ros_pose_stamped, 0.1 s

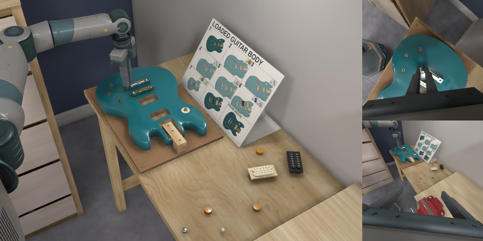R 551 -69 368, 14 73 -67, 98 -21 -3, 128. L 325 818 97, 0 0 -100, 33 95 0, 15. Base. Camera 491 -440 1101, 2 72 -70, 100 -4 -1
right_pose: {position: {x: 0.5511, y: -0.0686, z: 0.3685}, orientation: {x: -0.713, y: -0.571, z: -0.308, w: 0.265}}
right_gripper: {position: 0.1280}
left_pose: {position: {x: 0.3246, y: 0.8179, z: 0.0974}, orientation: {x: 0.165, y: 0.986, z: 0.001, w: 0.002}}
left_gripper: {position: 0.0149}
base: {forward: 0.0000, left: 0.0000, turn_left: 0.000}

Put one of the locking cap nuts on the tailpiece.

right_pose: {position: {x: 0.5513, y: -0.0687, z: 0.3683}, orientation: {x: -0.713, y: -0.571, z: -0.308, w: 0.266}}
left_pose: {position: {x: 0.3232, y: 0.8189, z: 0.0954}, orientation: {x: 0.165, y: 0.986, z: 0.001, w: 0.002}}
left_gripper: {position: 0.0083}
base: {forward: 0.0000, left: -0.0001, turn_left: 0.000}
